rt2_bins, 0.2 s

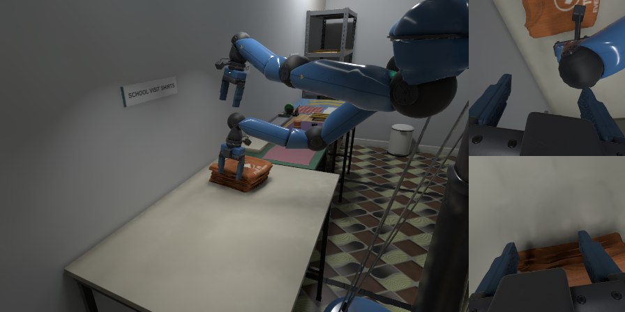R 671 -75 98, 11 16 -98, 98 -15 8, 83. L 687 -133 397, 22 11 -97, -84 54 -12, 93. Base. Camera 166 894 619, 41 -83 -37, -90 -43 -3

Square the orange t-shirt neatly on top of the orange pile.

0 132 131 116 113 132 126 17 128 128 128 128 128 128 3 128 128 128
